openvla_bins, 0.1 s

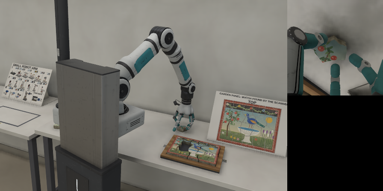R 251 188 1650, -5 94 33, 94 16 -31, 52, tips 0 -33 146, 111 -36 131, 20 28 146, -20 28 146, -108 -35 133. Base. Camera 746, 5 -94 -33

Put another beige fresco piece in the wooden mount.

128 130 129 128 128 128 89 128 128 128 128 128 128 128 128 128 128 128 128 128 128 128 128 128 128
